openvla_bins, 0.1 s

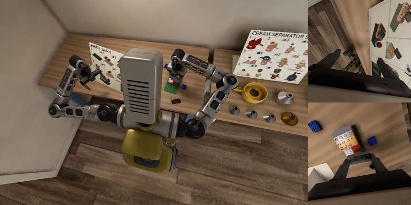R 148 -164 922, 10 40 91, 85 44 -29, 63. L -390 -133 924, 9 39 92, 72 -66 21, 110. Base. Camera 907, -10 -39 -92

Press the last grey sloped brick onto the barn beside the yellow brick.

126 126 135 127 124 121 122 128 128 128 128 128 128 255 128 128 128
